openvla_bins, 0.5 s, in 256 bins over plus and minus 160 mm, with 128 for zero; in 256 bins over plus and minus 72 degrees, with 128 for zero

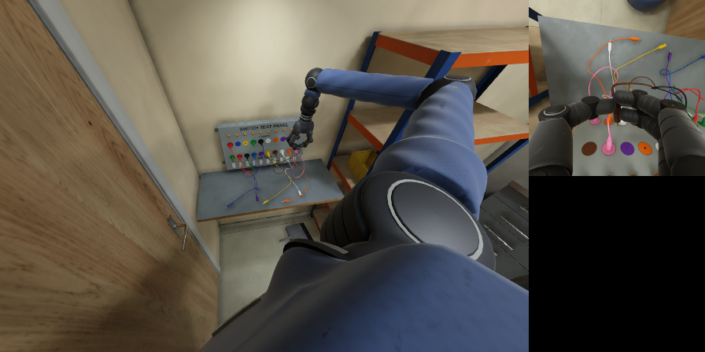R 191 -162 1006, -8 69 72, -97 10 -20, 0, tips 0 -13 158, 15 4 159, -15 15 160. Base. Head -44 46. Camera 915, 0 -69 -73

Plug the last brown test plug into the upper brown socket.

152 103 184 129 130 131 0 128 128 128 128 128 128 128 128 128 128 128 128 128 128
